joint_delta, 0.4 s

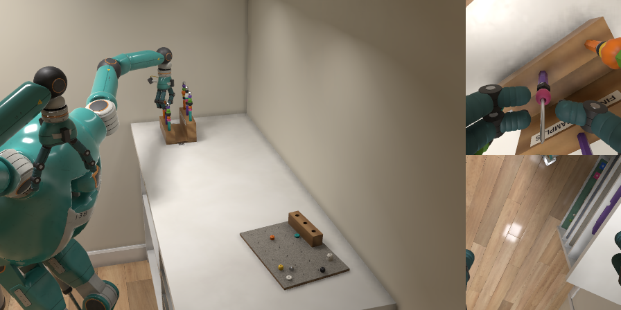R joints 169 100 -91 121 140 -116 4, 278 -284 1166, -1 0 -100, 47 88 0, 126, tips 0 -75 146, 12 74 147, -12 74 147. L joints 113 142 -109 57 -70 89 20, 70 798 934, 0 -2 -100, 11 99 -2, 20, tips 0 19 129, 12 -18 131, -12 -18 131. Torso joints 394. Base. Camera 1008 -1276 1772, -26 86 -43, 96 29 0

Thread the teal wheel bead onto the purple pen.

R500500500499500499500500 L412522665571496577589501t500500500i500499500m500501500 B500500500
